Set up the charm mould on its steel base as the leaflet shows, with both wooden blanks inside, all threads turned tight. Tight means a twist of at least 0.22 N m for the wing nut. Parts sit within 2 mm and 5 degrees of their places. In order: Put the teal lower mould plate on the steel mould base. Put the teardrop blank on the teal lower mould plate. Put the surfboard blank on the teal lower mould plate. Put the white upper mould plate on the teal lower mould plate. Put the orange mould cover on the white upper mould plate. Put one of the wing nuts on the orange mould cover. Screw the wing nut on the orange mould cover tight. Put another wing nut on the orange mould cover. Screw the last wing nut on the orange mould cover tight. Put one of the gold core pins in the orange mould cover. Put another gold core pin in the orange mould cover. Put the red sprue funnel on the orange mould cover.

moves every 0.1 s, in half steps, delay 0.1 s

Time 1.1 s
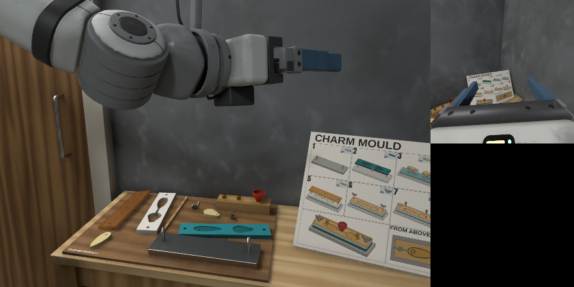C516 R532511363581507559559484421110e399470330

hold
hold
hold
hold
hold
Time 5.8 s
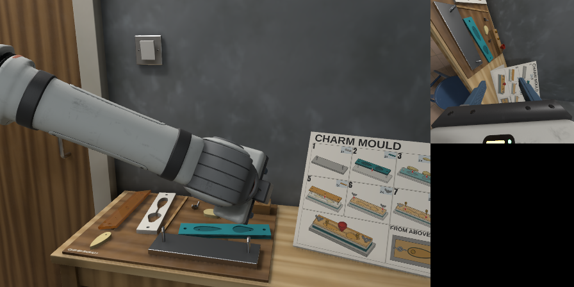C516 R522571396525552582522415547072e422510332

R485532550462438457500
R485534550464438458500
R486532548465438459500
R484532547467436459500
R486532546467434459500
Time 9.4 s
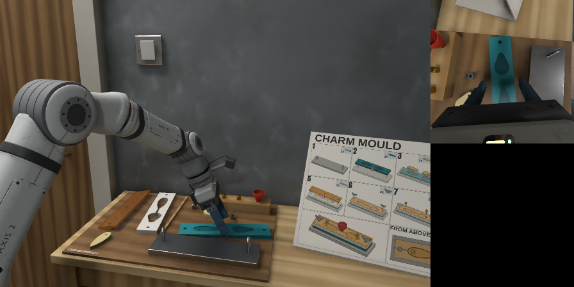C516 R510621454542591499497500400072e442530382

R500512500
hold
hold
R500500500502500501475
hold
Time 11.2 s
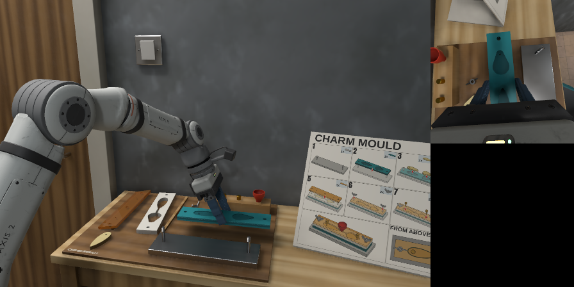C516 R510611453540591488470501405056e442531383

R494474494501566498500
R494480494501566498500
R494484492500566500500
R494488494500564500500
R494490494500564500500
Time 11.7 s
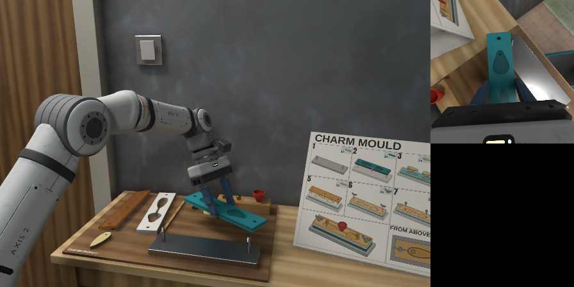C516 R509607451528591468423501436056e446538391

R493490496500566500500
R493494496500566500500
R491494495500566500500
R491494497500564500500
R490494499500566500500
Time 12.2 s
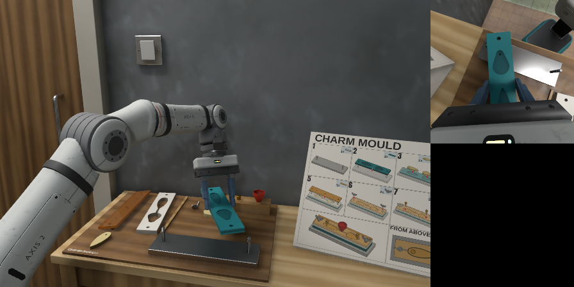C516 R507605450506591459401501488056e453548396

R490496499500566500500
R492498497500566500500
R492498499500564500500
R491500501500566500500
R490498503500566500500
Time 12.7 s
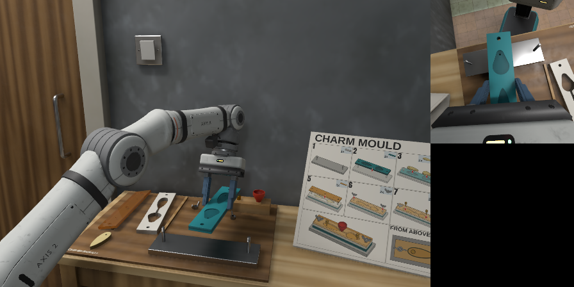C516 R504604450483591462410501544056e460554398

R493500502502566501500
R493500502502564501500
R492500504502566501500
R492500504500566500500
R494500504500566500500
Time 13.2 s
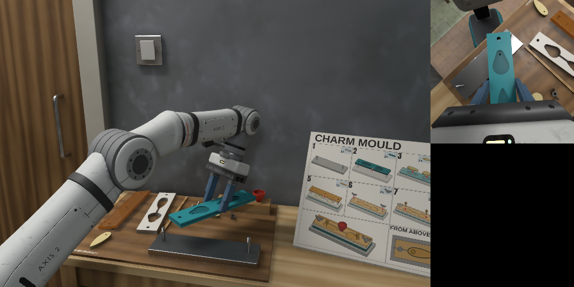C516 R502605451465591478448501586056e463552393

R494500504500566500500
R496502505502566501500
R498504506502564501500
R499504504500558500500
R498504506500550500500
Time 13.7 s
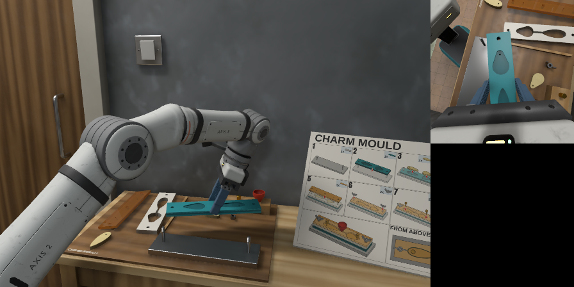C516 R502606453458591500501500600056e463544385

R499502504500538500500
R500500500500526500500
R500502500500514500500
hold
R500498500
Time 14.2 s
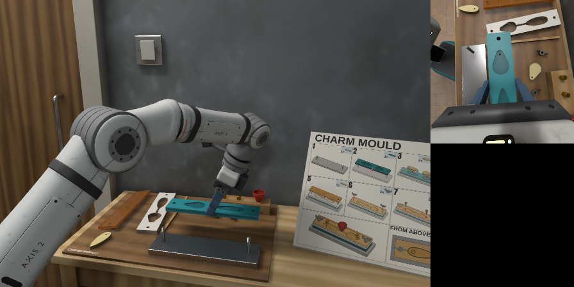C516 R502607453459591509522500598056e461541382

hold
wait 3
R496498482
R491498463
R486496436
R483496420503500499500
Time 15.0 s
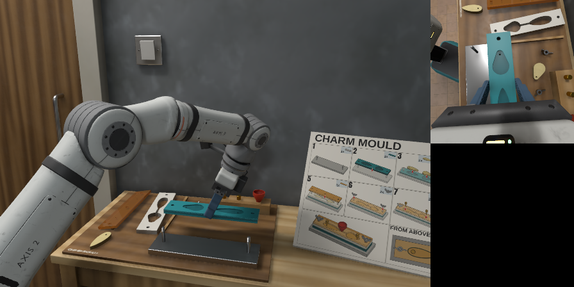C516 R500607447459591509522500598056e459536378

R481498413
R482498422500498500500
R489510452
R495518477
R500518494
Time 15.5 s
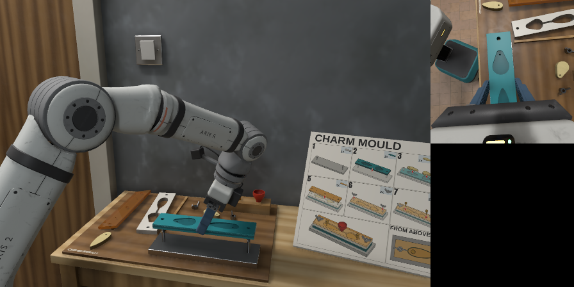C516 R497608432459591509521499598056e454527368

R501508496
R503502499
R502500501
R501502503
R499502504
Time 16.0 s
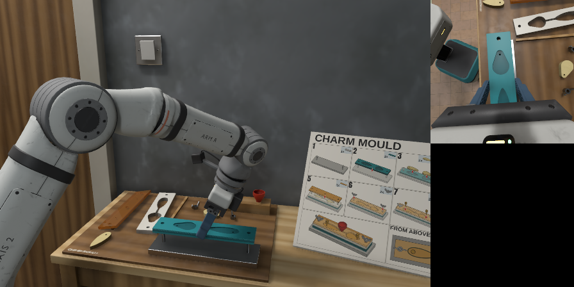C516 R497610431459591509521500598056e455528368

R497502503
R496500501
R497498497
hold
R499500497
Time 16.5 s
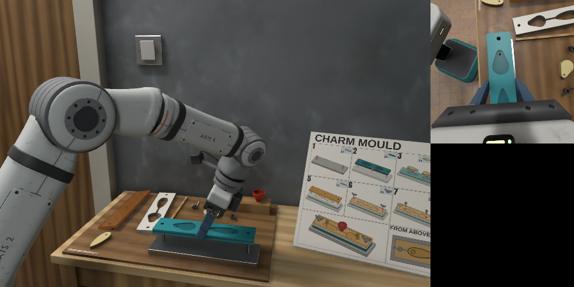C516 R497610432460591510522499598056e454527368

hold
R500500500
R500500500
hold
hold
hold
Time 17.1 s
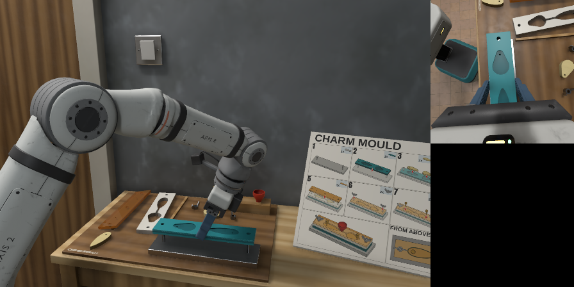C516 R497610432459591509521500598056e454528368

R501500498
R501504498
R498508499
R496510499
R498508499
R501506498
hold
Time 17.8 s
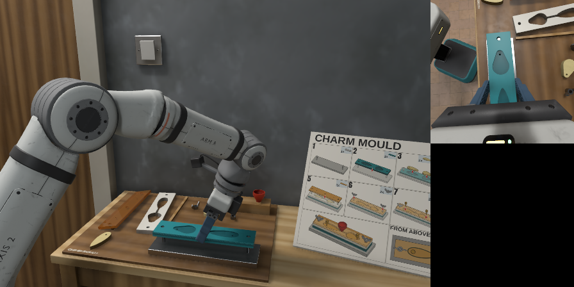C516 R497612432459591510522499598056e455528369

R497500501
hold
R499500497
hold
R500500500
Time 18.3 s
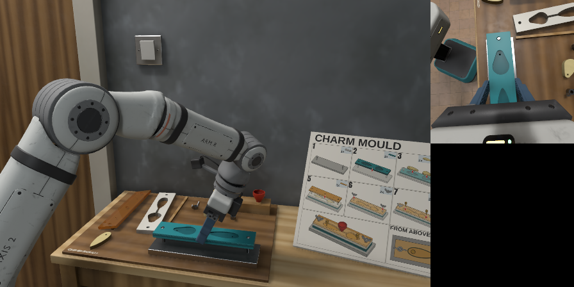C516 R497613432459591510522499598056e455528368

hold
R500500500
R499504497
R499508497
R498510499
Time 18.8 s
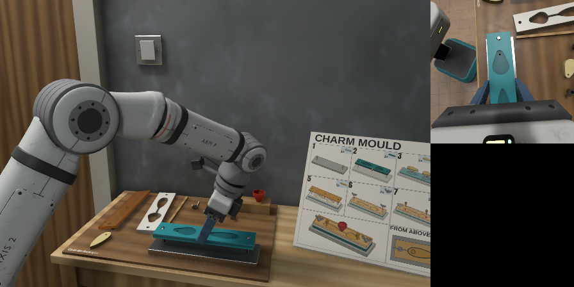C516 R497614432459591510522499598056e455528369

R500510500
R500510500
R499510497
R499510497
R499510497
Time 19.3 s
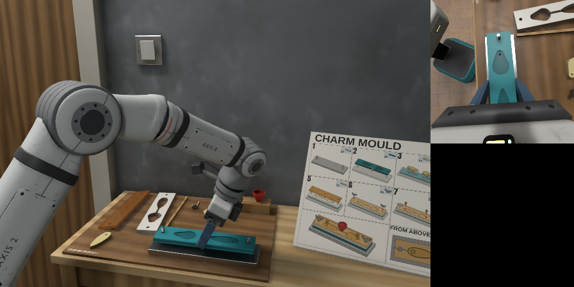C516 R497617432459591509522499598056e456529369

R498512499
R498512499
R498512499
R501510498
R501508498
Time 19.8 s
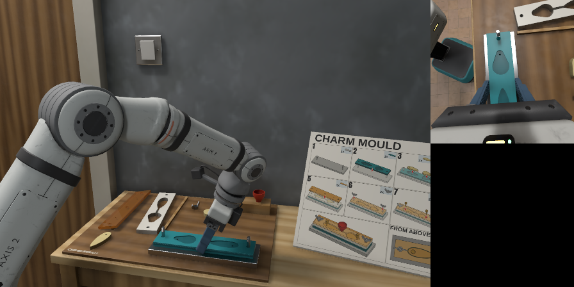C516 R497620432459591509522500598056e456530370

hold
hold
R500500500
hold
hold
hold
R500498500
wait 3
R500500500500500500510
hold
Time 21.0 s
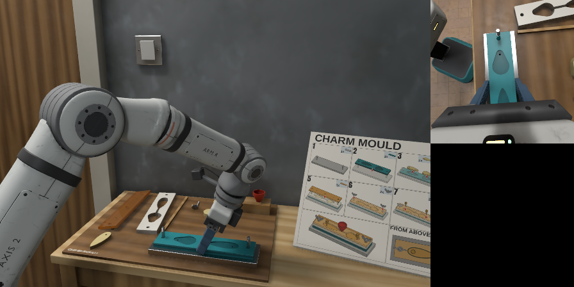C516 R497620432459591509521500598056e456530370

hold
hold
R500498500
R500488500
R499478504500502500482
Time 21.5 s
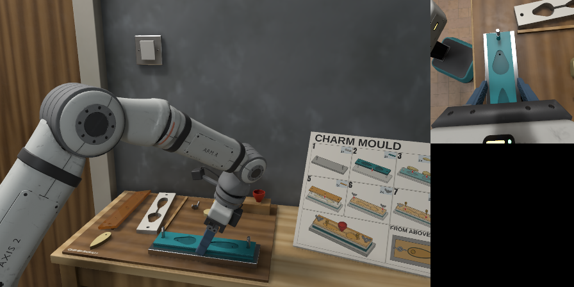C516 R497619432459591509521500598066e456530370

R500464519500506500500
R500458542502512501500
R502464575502520501500
R503478598502528501500
R502490613503532503500
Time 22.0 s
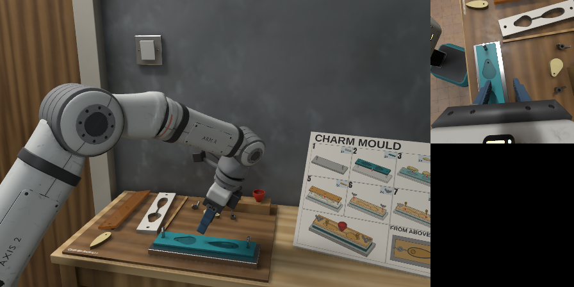C516 R497611445461591515534499594048e456532374

R501498614505532504500
R504504613504532506500
R503510611504530508500
R503514598504526508500
R501516583504522506500
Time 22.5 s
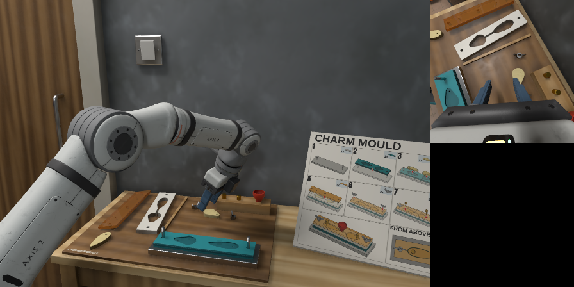C516 R498612472461588527557500582048e460544387

R502516558504516506500
R500514538503510503500
R501508517
hold
hold
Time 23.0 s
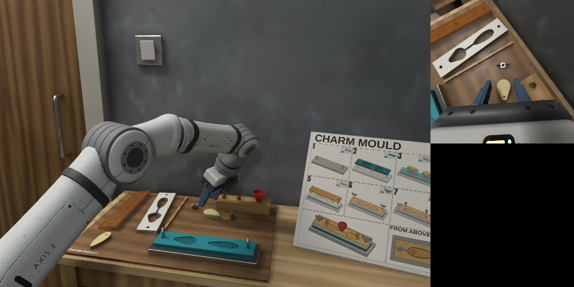C516 R498615481462587531563500578048e462549392

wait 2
R501510498
R501522498
R501532498
R500532500
R500526500500502500500
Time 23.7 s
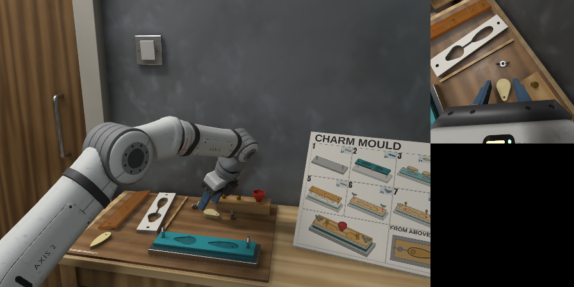C516 R498619481461587532563500578048e462550392

R500518500
R501510498
hold
hold
R500498500500500500479
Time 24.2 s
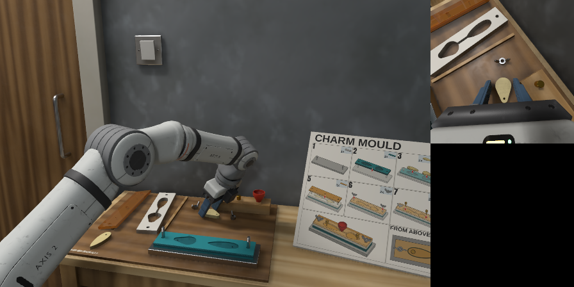C516 R498623481462587532564500577048e462551392

hold
hold
hold
hold
hold
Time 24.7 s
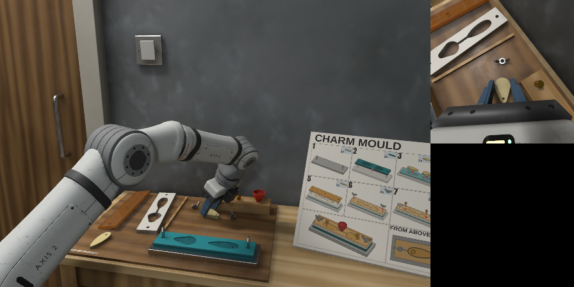C516 R498623481462587532564500577034e462551392

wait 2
R500488500500500500490
R499476497501496498500
R498470489501480490500
R495474477501462479500
R493480466502444469500
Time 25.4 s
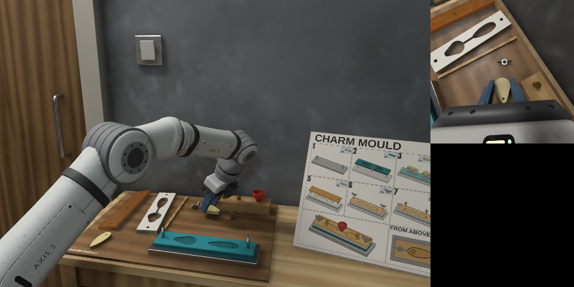C516 R498618479464589528553495585034e461549392

R490484461501432465500
R491488457500424464500
R491492457496422467500
R493494458494422468500
R493492459493422470500
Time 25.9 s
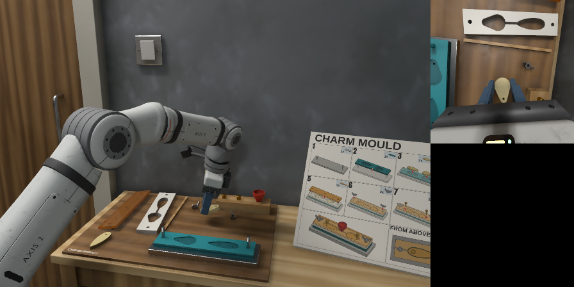C516 R495615468480598509490489599034e454541389

R493494459493420472500
R493494459491420476500
R493492459488420479500
R495494460486420480500
R494494462483418482500
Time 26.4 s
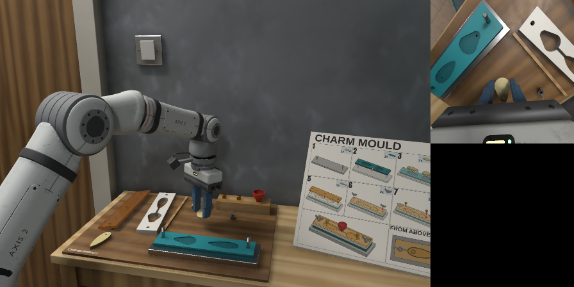C516 R494614458500600494428504569034e446534385

R494494462483418482500
R493494464480420483500
R494494462479420487500
R493494464477420488500
R493496464474420489500
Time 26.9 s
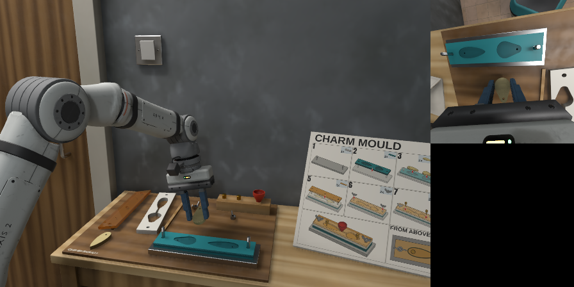C516 R493613449521597485403522504034e438527380

R493496466472422488500
R494496466470422488500
R495496465470422490500
R494496466467422491500
R494496468465424490500
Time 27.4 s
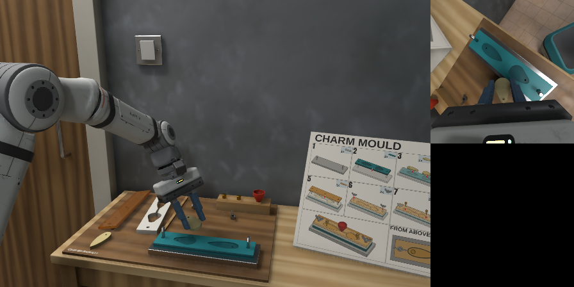C516 R491612440542589483426523436034e431522374

R494498468463426490500
R493498470465432492500
R494500475468442493500
R495504484477458494500
R496504488485472495500
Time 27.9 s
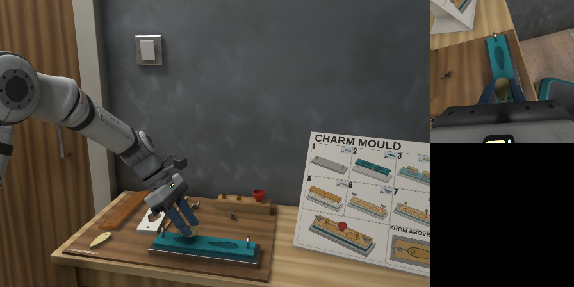C516 R490612434557581486472503404034e426518368

R500504494492486497500
hold
hold
R500500500500500500500
hold
hold
R500498500
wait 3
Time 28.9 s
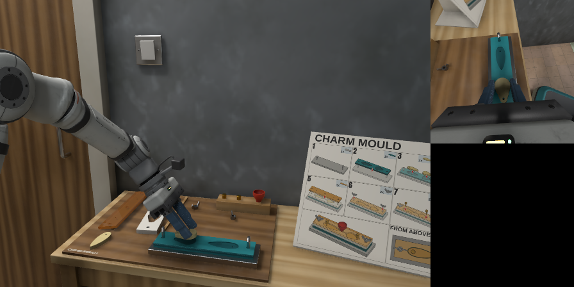C516 R490612433559580487478500402034e425517367

R498504499
R497510501
R497514501499502502500
R497512501
R496506501
R494504500501500503500
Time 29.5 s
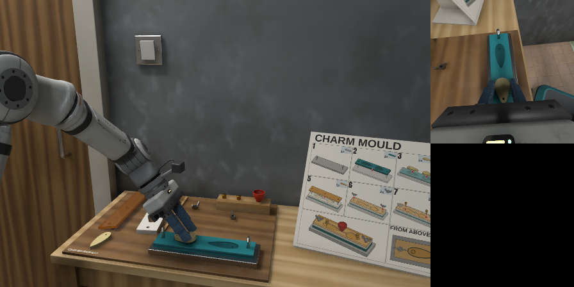C516 R489615433558580486477500403034e426518368

R496504501503500510500
R498506499503500516500
R500506500503498516500
R500506500504498514500
hold
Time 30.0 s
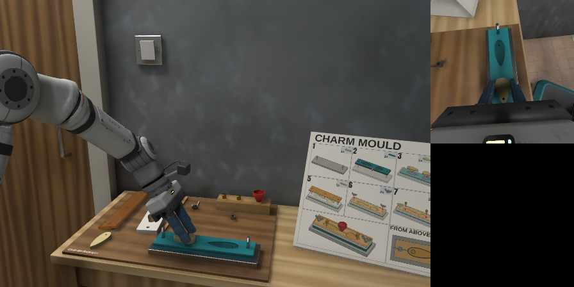C516 R489616433550586489478500402034e427518367

R503502499
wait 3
R500500500
R500504500
R500508500
R500500500
hold
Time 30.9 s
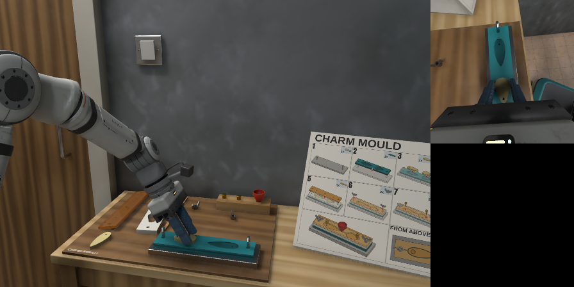C516 R489616433549587490478501402034e428518367

hold
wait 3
R500500500500500500512
hold
hold
hold
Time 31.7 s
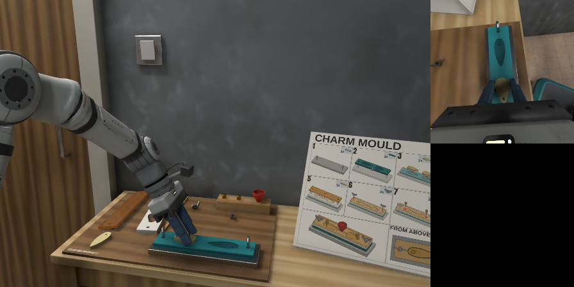C516 R489617433548587489478500402044e428518367

hold
R498494499
R498486499500500500496
R484476503499488504500
R461470510497472509500
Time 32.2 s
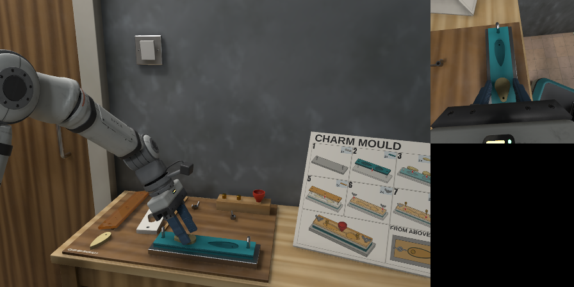C516 R488614433548587490480500402045e427517366

R434474515495452513500
R413484519495440515500
R404492520497430514500
R400496521498428512500
R399500523501428511500
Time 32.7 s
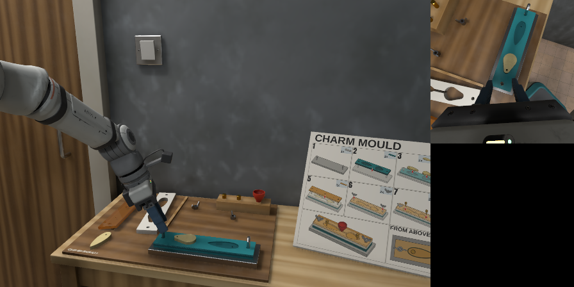C516 R468610438538592510531497405042e419513355

R399502525501428509500
R399504523503426505500
R397506522506428502500
R402510522506432500500
R413512519507440498500
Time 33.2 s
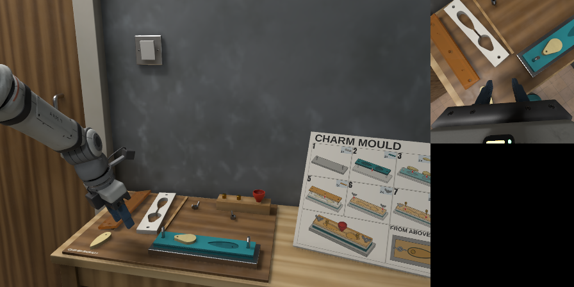C516 R442612444523592531581500441042e414511347

R434514514507454498500
R454514510505470497500
R475510506503484499500
R489506502502492501500
hold
